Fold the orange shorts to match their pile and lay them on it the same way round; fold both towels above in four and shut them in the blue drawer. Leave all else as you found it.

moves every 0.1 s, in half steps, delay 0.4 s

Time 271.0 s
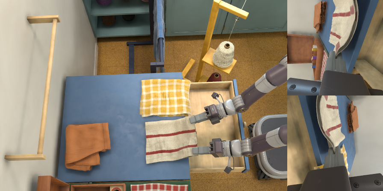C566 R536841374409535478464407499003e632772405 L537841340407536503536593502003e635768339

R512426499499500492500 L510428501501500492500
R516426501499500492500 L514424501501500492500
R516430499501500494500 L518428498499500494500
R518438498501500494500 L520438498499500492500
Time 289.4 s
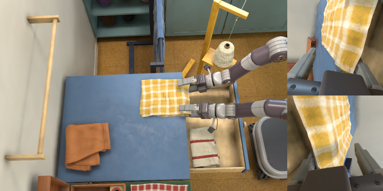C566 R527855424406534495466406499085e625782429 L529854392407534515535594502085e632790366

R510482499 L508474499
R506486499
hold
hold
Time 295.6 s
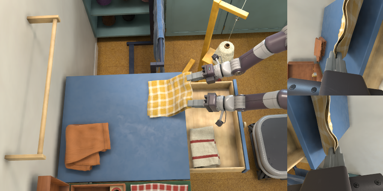C566 R534831424408538496462407498003e633757430 L534831392408537515538593502003e638766365

R520448496501500494500 L522446496499500492500
R522462496501498494500 L524462494499500492500
R528478495499498494500 L530480493501498494500
R536492495499500494500 L536494495501498494500
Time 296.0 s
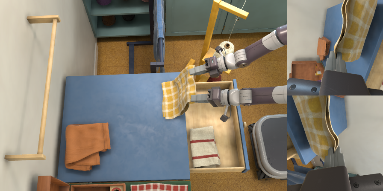C566 R536815424410542495458409498003e640745430 L537816392410542515542591502003e643753363

R544500494499500494500 L544500494499500494500
R552504495499500494500 L552504493
R554504495502500496500 L554506493500500496500
R550506496502500496500 L550506496501500494500
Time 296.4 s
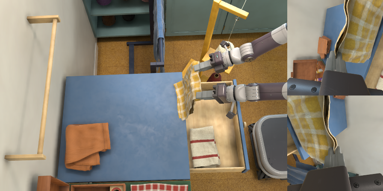C566 R541807423412547494453412498003e647737431 L543808391413546515547588502003e648744362

R542508496500500496500 L542510496
R536512497500500496500 L536512497500500496500
R532516497 L532516497
R532520497500500498500 L530518499500500498500
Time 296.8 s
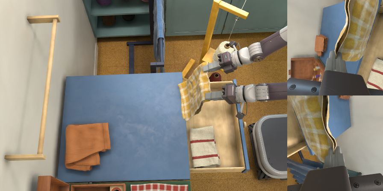C566 R551808422413550494450413498003e653733430 L553808390414549515550587502003e654739361

R530522497500500498500 L530524499
R528528497 L528528499502500498500
R524532498500500498500 L524532498
R522536500500500496500 L522536498500500498500
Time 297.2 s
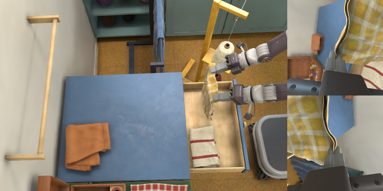C566 R559811422415552494448415498003e656731430 L561811390416551515552585502003e658736360

R520538500 L520538500500500498500
R518542500502500498500 L518542500500500496500
R512530501 L512530501
R506512499 L506512499
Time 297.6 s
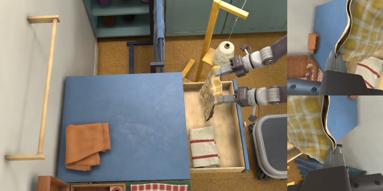C566 R565817421415553494447415498003e656732430 L566818390416552515553585503003e658738361

hold
hold
L502498500
hold
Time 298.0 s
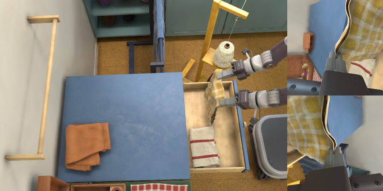C566 R568826421416554494446416497003e653736429 L569826390417554515555584503003e657741363

hold
hold
hold
hold
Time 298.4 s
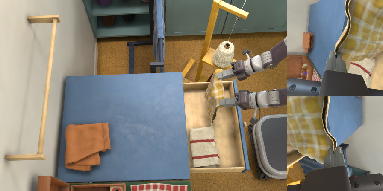C566 R568826421416555495446416497003e653736429 L570826390417554515555584503003e657741363

hold
hold
hold
hold
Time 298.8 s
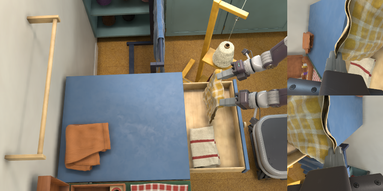C566 R568826421416555494446416497003e653736429 L570826390417554515555584503003e657741363

hold
hold
hold
hold
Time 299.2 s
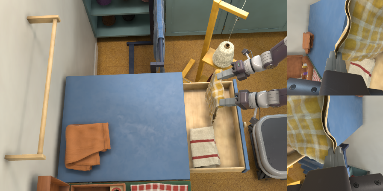C566 R568826421416555494446416497003e653736429 L570826390417554515555584503003e657741363

hold
hold
hold
hold
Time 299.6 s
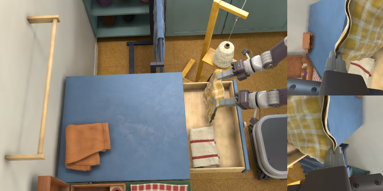C566 R568826421416555494446416497003e653736429 L570826390417554515555584503003e657741363

hold
hold
hold
hold
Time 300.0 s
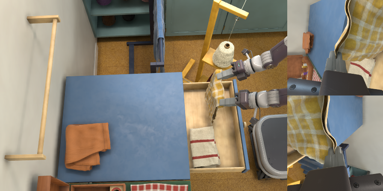C566 R568826421416555494446416497003e653736429 L570826390417554515555584503003e657741363

R492508499 L492506499
R484516499500500498500 L484516497
R476522498 L476522498500500498500
R474524498500500498500 L474524498
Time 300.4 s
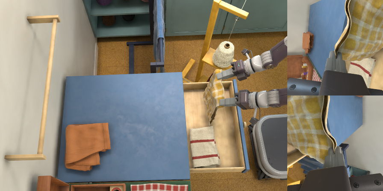C566 R568826421416555494446416497003e653736429 L570826390417554515555584503003e657741363

R470526499500500496500 L470528497502500496500
R466530499500500496500 L466532497502500496500
R460534498500500496500 L460534498500500496500
R456536498500500496500 L456536498500500496500
